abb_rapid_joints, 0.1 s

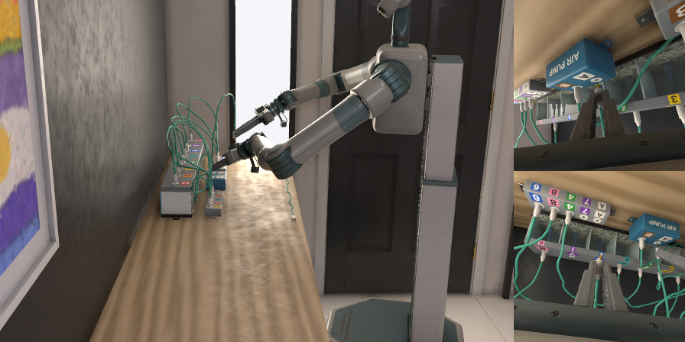R joints 61 55 -80 114 23 -41 58, 716 -217 183, 78 35 -53, -41 91 0, 12. L joints 52 24 -77 96 4 -54 65, 751 5 90, 80 -30 -52, 36 93 0, 12. Torso joints 781. Base. Camera 13 2380 827, 22 -93 -29, -97 -23 1
T_ROB_R: MoveAbsJ [60.8,55.2,-79.7,113.7,22.5,-40.7,58.4], vmax, fine, tool0;
T_ROB_R: g_MoveTo 11.7;
T_ROB_L: MoveAbsJ [51.6,24.2,-77.2,96.1,4.3,-54.0,65.1], vmax, fine, tool0;
T_ROB_L: g_MoveTo 11.6;
Set_torso [780.9];
Set_base [0.0,0.0,0.0];

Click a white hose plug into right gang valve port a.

T_ROB_R: MoveAbsJ [60.9,54.8,-79.8,113.7,22.3,-41.3,58.3], vmax, fine, tool0;
T_ROB_R: g_MoveTo 0.0;
T_ROB_L: g_MoveTo 0.0;
Set_base [-0.1,0.0,0.0];
